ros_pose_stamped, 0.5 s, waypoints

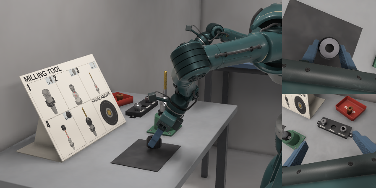R 481 -244 200, 63 44 -65, 58 -82 0, 110. L 416 237 42, 50 6 -87, 11 -99 -1, 49. Base. Camera -47 1546 599, 35 -90 -28, -93 -36 0
right_pose: {position: {x: 0.4814, y: -0.2441, z: 0.1996}, orientation: {x: -0.864, y: -0.275, z: -0.402, w: 0.126}}
right_gripper: {position: 0.1100}
left_pose: {position: {x: 0.4164, y: 0.2370, z: 0.0415}, orientation: {x: -0.965, y: -0.051, z: -0.258, w: 0.018}}
left_gripper: {position: 0.0491}
base: {forward: 0.0000, left: 0.0000, turn_left: 0.000}

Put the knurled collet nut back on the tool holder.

right_pose: {position: {x: 0.4812, y: -0.2443, z: 0.1997}, orientation: {x: -0.864, y: -0.275, z: -0.402, w: 0.126}}
left_pose: {position: {x: 0.4326, y: 0.1399, z: 0.2078}, orientation: {x: -0.964, y: -0.070, z: -0.257, w: 0.022}}
left_gripper: {position: 0.0382}
